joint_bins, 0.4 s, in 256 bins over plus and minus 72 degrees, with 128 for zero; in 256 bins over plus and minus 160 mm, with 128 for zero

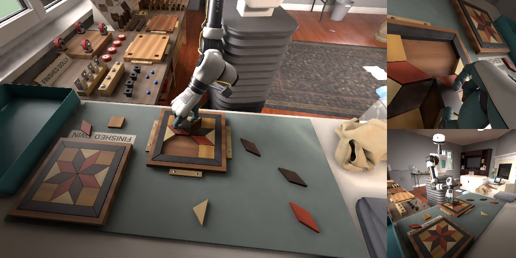R joints 16 6 99 -25 -87 52, 481 -348 30, -1 -1 -100, 56 -83 0, 18, tips 18 24 107, 18 69 108, 6 45 63, -10 43 56, -22 42 51. Torso joints 269. Base. Camera 916 -361 538, -63 6 -77, 8 100 1

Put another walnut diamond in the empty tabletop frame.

129 128 130 128 126 127 7 128 128 128 128 128 128 128 128 128 128 128 128 128 128 128 128 128 128 128
